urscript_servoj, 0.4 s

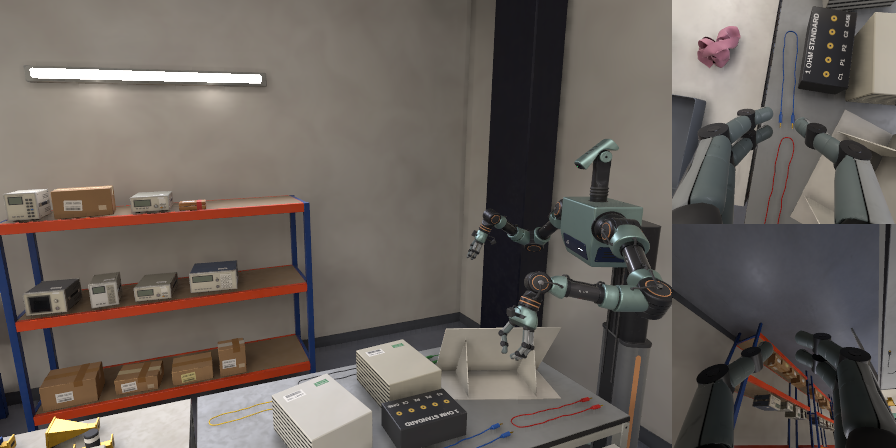R joints 11 47 125 43 -103 -67, 489 -373 342, 41 -7 -91, 1 100 -8, 24, tips 0 -21 145, 12 20 146, -12 20 146. L joints 4 63 99 45 -79 133, 513 569 289, 36 27 -89, 56 -83 -2, 23, tips 0 20 145, 12 -20 147, -12 -20 147. Torso joints 917. Base. Camera 851 1794 939, 16 -97 -19, -99 -16 -2
servoj([0.1885, 0.8266, 2.1893, 0.7500, -1.7903, -1.1608]) # right
rq_move(206) # right
set_thumb([0.000, -0.021, 0.145]) # right
set_index([0.012, 0.020, 0.146]) # right
set_middle([-0.012, 0.020, 0.146]) # right
servoj([0.0775, 1.1063, 1.7323, 0.7894, -1.3835, 2.3167]) # left
rq_move(208) # left
set_thumb([0.000, 0.020, 0.145]) # left
set_index([0.012, -0.020, 0.147]) # left
set_middle([-0.012, -0.020, 0.147]) # left
set_torso([0.917])
set_base([0.000, 0.000, 0.0000])

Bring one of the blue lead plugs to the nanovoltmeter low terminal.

servoj([0.1916, 0.8291, 2.1888, 0.7534, -1.7921, -1.1600]) # right
set_thumb([0.000, -0.021, 0.146]) # right
set_index([0.012, 0.020, 0.147]) # right
set_middle([-0.012, 0.020, 0.147]) # right
servoj([0.0785, 1.1103, 1.7355, 0.7934, -1.3861, 2.3192]) # left
rq_move(207) # left
set_thumb([0.000, 0.021, 0.145]) # left
set_index([0.012, -0.020, 0.146]) # left
set_middle([-0.012, -0.020, 0.146]) # left
set_torso([0.873])
set_base([0.000, 0.000, -0.0003])
